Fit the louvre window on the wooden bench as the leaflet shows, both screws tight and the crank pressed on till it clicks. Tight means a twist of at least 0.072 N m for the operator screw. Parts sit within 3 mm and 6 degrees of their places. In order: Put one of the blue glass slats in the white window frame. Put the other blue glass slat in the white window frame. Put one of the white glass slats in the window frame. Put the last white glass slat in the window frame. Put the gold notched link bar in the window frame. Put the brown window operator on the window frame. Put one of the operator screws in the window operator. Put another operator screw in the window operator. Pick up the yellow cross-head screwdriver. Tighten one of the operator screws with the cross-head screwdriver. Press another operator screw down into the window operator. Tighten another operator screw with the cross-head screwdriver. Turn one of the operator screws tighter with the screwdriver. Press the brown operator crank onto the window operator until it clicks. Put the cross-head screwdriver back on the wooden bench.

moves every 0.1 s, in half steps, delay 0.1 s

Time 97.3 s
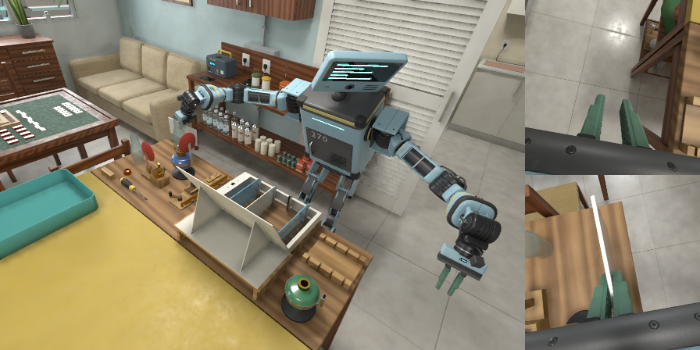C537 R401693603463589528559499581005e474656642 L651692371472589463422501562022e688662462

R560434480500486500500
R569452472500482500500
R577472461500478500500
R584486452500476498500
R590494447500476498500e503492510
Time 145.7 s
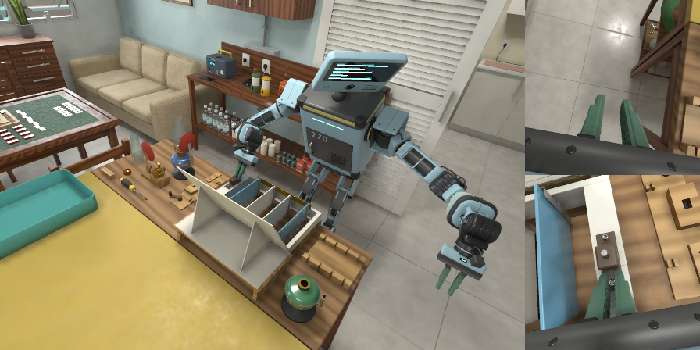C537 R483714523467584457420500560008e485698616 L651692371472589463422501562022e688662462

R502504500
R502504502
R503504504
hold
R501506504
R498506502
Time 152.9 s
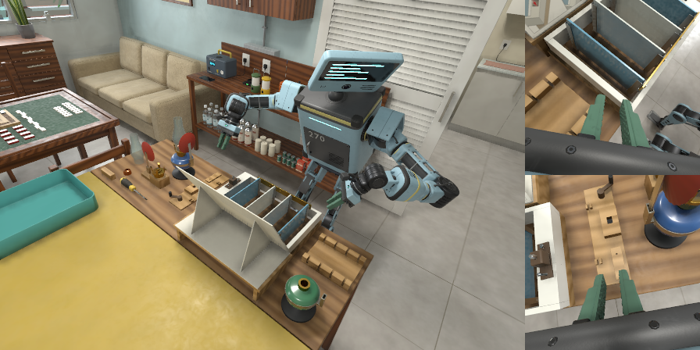C537 R459694558467585458422500562019e479672654 L578694462439579510517501599022e685672465

B517477482
B519475480
B521472477
B523469475
B525467473
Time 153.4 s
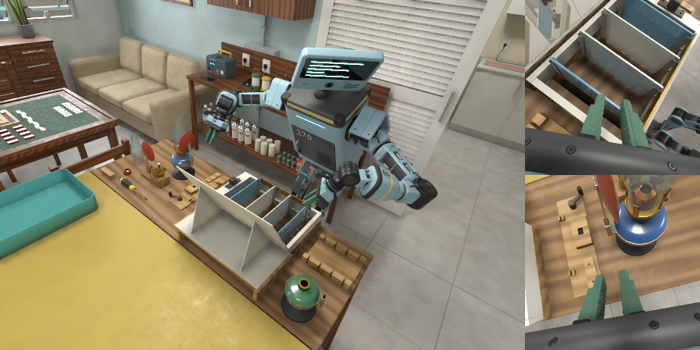C537 R441694570464585461426500568019e468672664 L553694465440579515524501597022e660672461

B526465472
B527464470
B528463470
B529461469
B530460468
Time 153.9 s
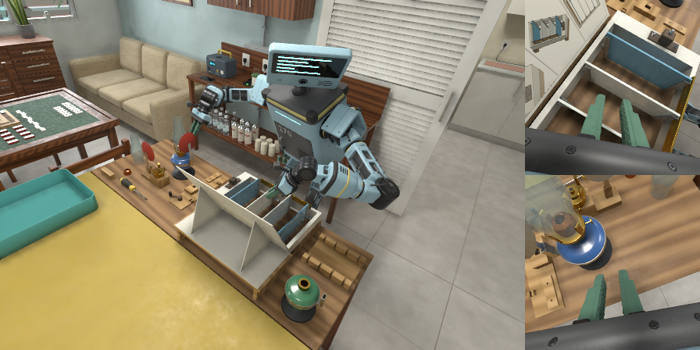C537 R416694590460585465434500575019e453672681 L516694474442579521535501594022e622672458

B530460468
B529460468
B529461468
B529462469
B528463470
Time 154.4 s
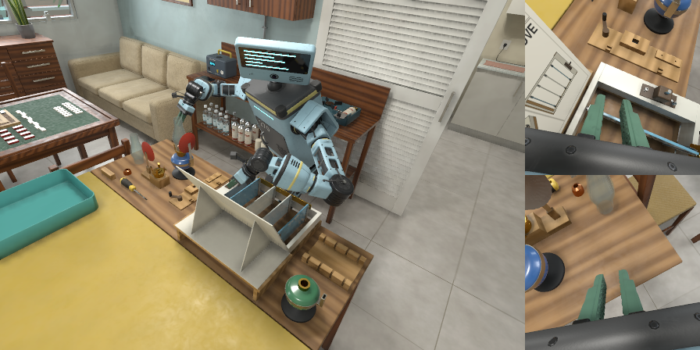C537 R391694616456585470444500583019e439672701 L476694488445579528546501589022e579672459

B526464471
B525466472
R502500502 B524468475
B523470476
B520473478
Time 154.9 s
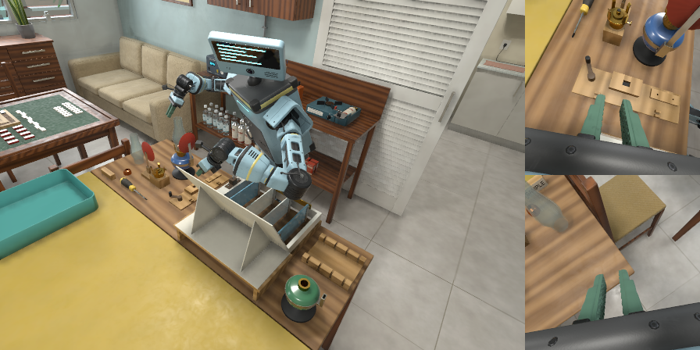C537 R371694641453585475453500588019e428672721 L442694505448579534555501583022e541672465

B518476480
B516479483
B514482486
B511486489
B509489491
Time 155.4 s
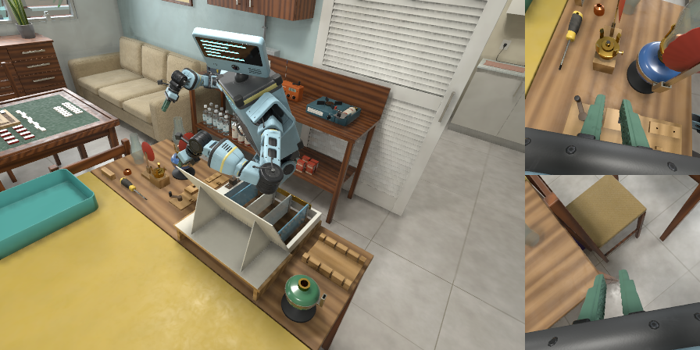C537 R360695659452585478459500591019e422672734 L421694518451579537561501579022e517672471

B506493494
B503496497
hold
hold
hold
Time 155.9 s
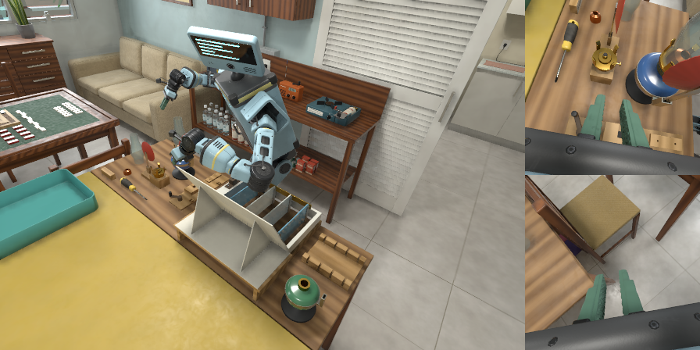C537 R356695664451585479461500592019e421672738 L415694522452579538562501578022e510672473

hold
hold
L458500500500500500528
L415500497
L397504498
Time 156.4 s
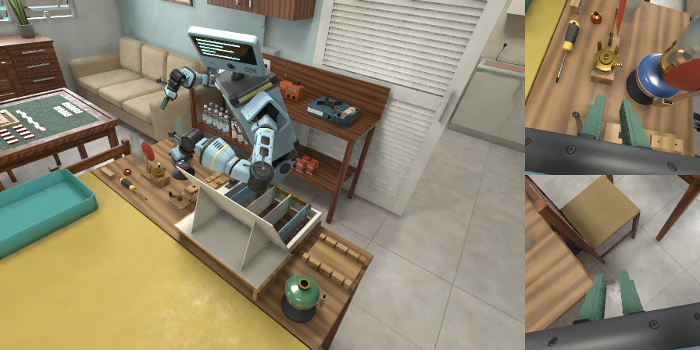C537 R357694663451585479461500592019e421672738 L412694521451579538562501578027e507674474

L399506498
L405514497
L407524497
L411536496498500500500
L413546496
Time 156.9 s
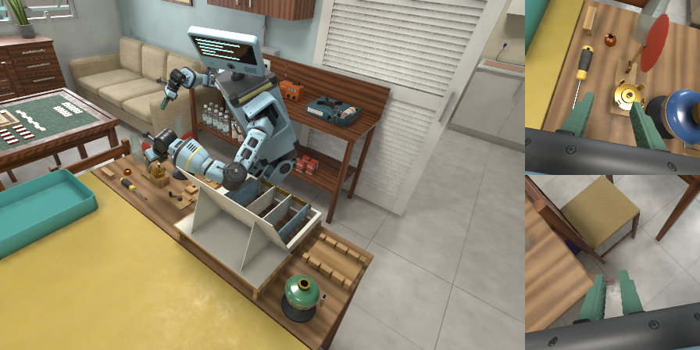C537 R357694663451585479461500592019e421672738 L385697521452579539563500578050e481680482

L417556497
L419560497
L419562495
L423558496
L453536498
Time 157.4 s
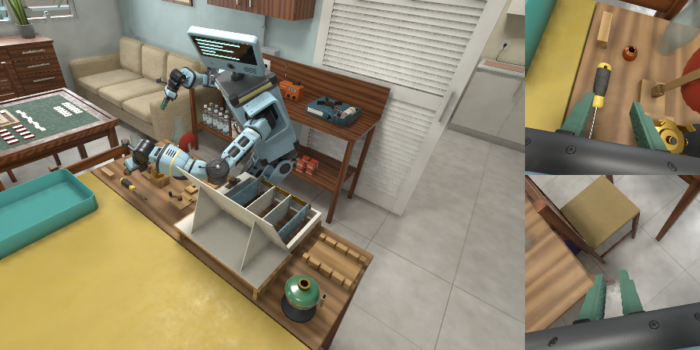C537 R357694663451585479461500592019e421672738 L362711520452579539563500578050e464683493

L484512498
hold
hold
hold
hold
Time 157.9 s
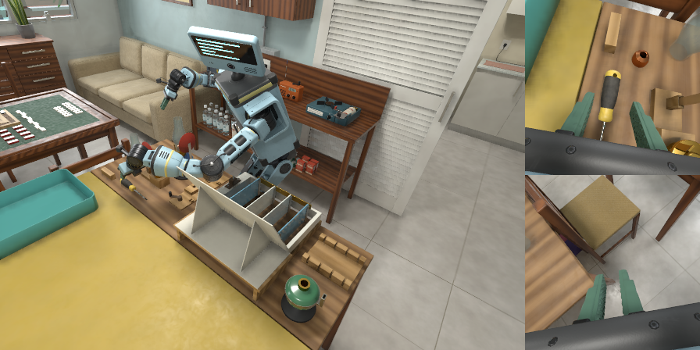C537 R357694663451585479461500592019e421672738 L356716520452579538563501578050e459683497

L500530498
L500558498
L500566500
L500552498
L500544498
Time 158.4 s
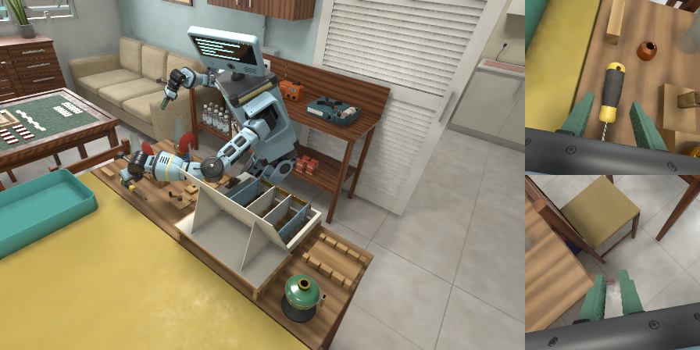C537 R357695663451585479461500592019e421672738 L356726520452579538563501578050e459687499

L502536500500502500500
L500530500
L500528500
L500520500
hold
